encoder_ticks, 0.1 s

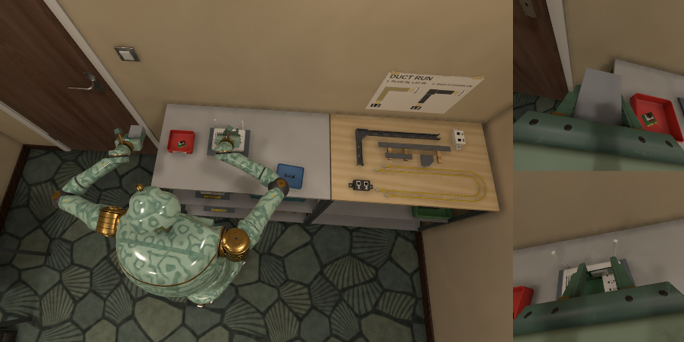R joints 80 29 -81 103 48 -90 -84, 635 -90 127, 82 4 -56, 10 -99 8, 43. L joints 26 69 -22 130 50 -79 -100, 527 368 133, 81 10 -58, 12 -99 0, 59. Torso joints 294. Base. Camera -16 -333 1457, 33 6 -94, 18 -98 0
2961,2373,1131,3222,2589,1020,1098,43,2343,2836,1799,3525,2618,1151,916,59,294,0,0,2048

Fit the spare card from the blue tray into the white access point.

2960,2317,1105,3153,2555,1055,1097,33,2342,2836,1799,3525,2616,1151,916,49,294,0,0,2048
